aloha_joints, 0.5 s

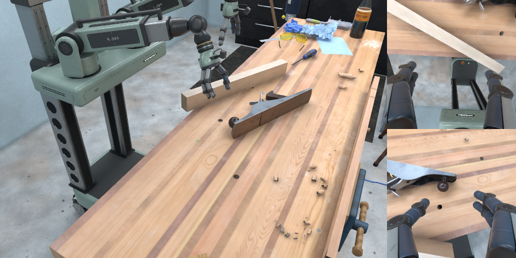R joints -23 100 62 -22 -77 123, 609 -33 1064, 49 -20 -85, -19 -97 11, 85, tips 0 -51 145, 12 50 147, -12 50 147. L joints 10 114 87 0 -114 80, 507 251 1155, 0 0 -100, 0 -100 0, 126, tips 0 75 145, 12 -74 147, -12 -74 147. Torso joints 682. Camera 1040 -954 1650, -40 69 -60, 86 51 0
[0.173, 1.992, 0.087, -0.002, -1.988, 1.397, 1.00, 0.000, 0.075, 0.145, 0.012, -0.074, 0.147, -0.012, -0.074, 0.147, -0.398, 1.737, 0.062, -0.391, -1.337, 2.144, 0.67, 0.000, -0.051, 0.145, 0.012, 0.050, 0.147, -0.012, 0.050, 0.147, 0.682]

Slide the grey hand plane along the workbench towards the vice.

[0.173, 1.992, 0.087, -0.001, -1.989, 1.397, 1.00, 0.000, 0.075, 0.145, 0.012, -0.074, 0.147, -0.012, -0.074, 0.147, -0.462, 1.646, 0.079, -0.526, -1.240, 2.526, 0.68, 0.000, -0.052, 0.145, 0.012, 0.051, 0.147, -0.012, 0.051, 0.147, 0.682]
